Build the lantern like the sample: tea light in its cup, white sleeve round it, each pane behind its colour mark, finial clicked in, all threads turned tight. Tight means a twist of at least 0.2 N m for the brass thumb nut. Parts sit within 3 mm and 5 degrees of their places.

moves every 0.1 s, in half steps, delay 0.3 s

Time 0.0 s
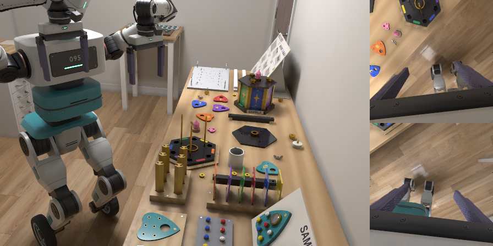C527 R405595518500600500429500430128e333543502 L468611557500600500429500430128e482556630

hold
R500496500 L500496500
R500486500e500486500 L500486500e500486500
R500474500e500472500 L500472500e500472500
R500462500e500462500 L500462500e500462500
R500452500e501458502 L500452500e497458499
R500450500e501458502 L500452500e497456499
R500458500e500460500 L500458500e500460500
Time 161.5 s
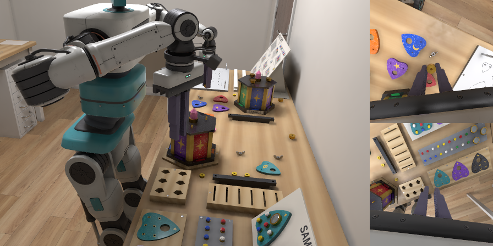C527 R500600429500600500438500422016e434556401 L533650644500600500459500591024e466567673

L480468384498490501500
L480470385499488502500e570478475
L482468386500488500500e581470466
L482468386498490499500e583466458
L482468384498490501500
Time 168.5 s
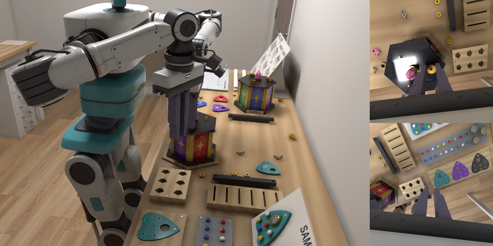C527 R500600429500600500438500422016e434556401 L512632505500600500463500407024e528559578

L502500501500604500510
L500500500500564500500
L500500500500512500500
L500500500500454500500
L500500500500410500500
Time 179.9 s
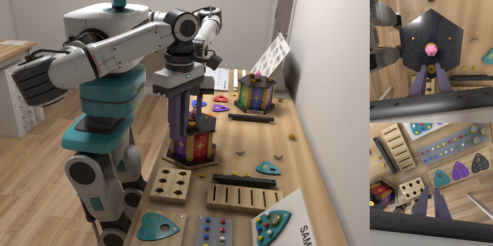C527 R500600429500600500438500422016e434556401 L512633505500600500598500480024e528557578

L501500502500612500500
L502500501498612499500
L502500501498612499500
L502500501500612500500
L502500501500610500500
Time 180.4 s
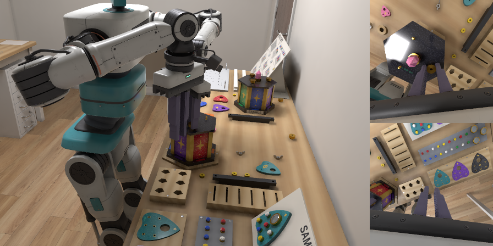C527 R500600429500600500438500422016e434556401 L511633505500600500531500405024e528559578

L502500501498610499500
L502500501498612499500
L502500501500612500500
L502500501500604500510
L502500501500564500500
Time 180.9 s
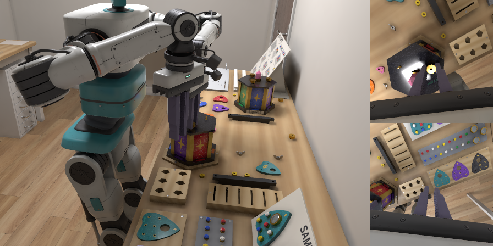C527 R500600429500600500438500422016e434556401 L511633505500600500434500425024e528561578

L500500500500512500500
L500500500500454500500
L500500500500410500500
L500500500500392500500
L500500500500388500500e499488498
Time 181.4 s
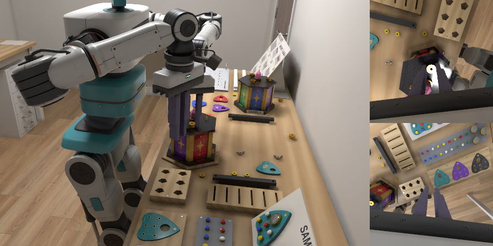C527 R500600429500600500438500422016e434556401 L512633505500600500405500468034e528561578

L500500500500388500500
L501500498500388500500
L498500499499388502500
L498500499500388500500
L500500500500390500500
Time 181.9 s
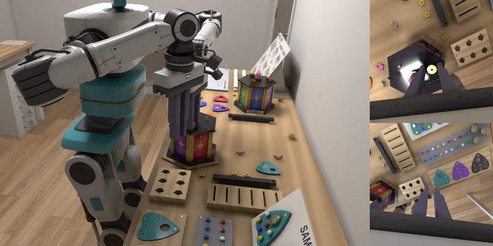C527 R500600429500600500438500422016e434556401 L512633505501600500476500403034e528559578

L500500500500390500500
L502500501500388500500
L500500500500388500500
L500500500500388500500
L500500500500388500500
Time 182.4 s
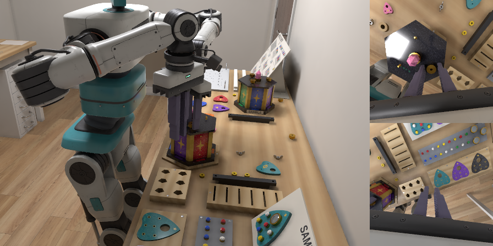C527 R500600429500600500438500422016e434556401 L512633505500600500572500430034e528558578

L500500500500388500500
L498500499500390500500
L500500500500390500500e498484499
L500500500500388500500
L500500500500388500500
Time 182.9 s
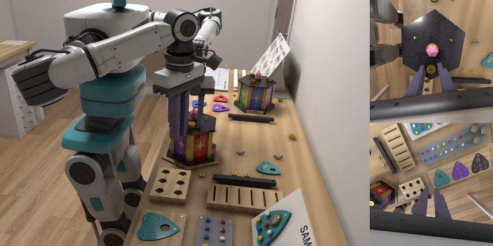C527 R500600429500600500438500422016e434556401 L512633505500600500596500528034e528556577

L500500500500388500500
L500498500500388500500
L500500500500388500500
L499500502502390501500
L500500500502390501500
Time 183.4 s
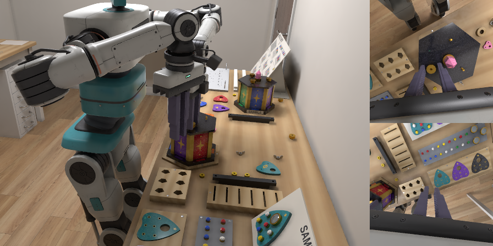C527 R500600429500600500438500422016e434556401 L512633505500600500524500597034e527552578

L501500498500388500500
L498500499500396500480
L499500502500432500500
L500500500500472500500
hold
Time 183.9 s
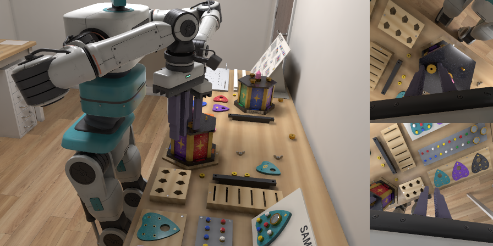C527 R500600429500600500438500422016e434556401 L512633505500600500429500570034e526549577

hold
hold
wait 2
L500500500500546500500
L500500500500594500500
L500500500500610500500
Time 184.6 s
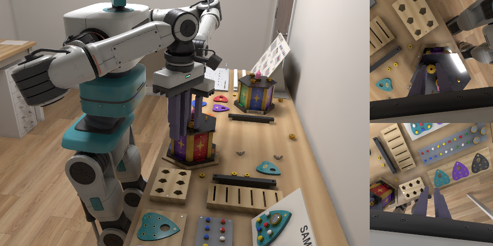C527 R500600429500600500438500422016e434556401 L512633505500600500415500553024e526549577

L500500500500610500500
L500500500500612500500
L500500500500612500500
L500500500500612500500
L499500502500612500500
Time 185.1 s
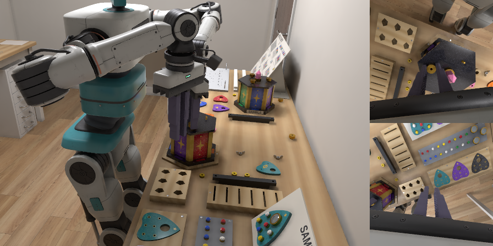C527 R500600429500600500438500422016e434556401 L512633505499600500485500599024e527552577

L499500502500612500500
L499500502500612500500
L499500502500612500500
L499500502500612500500
L499500502500612500500
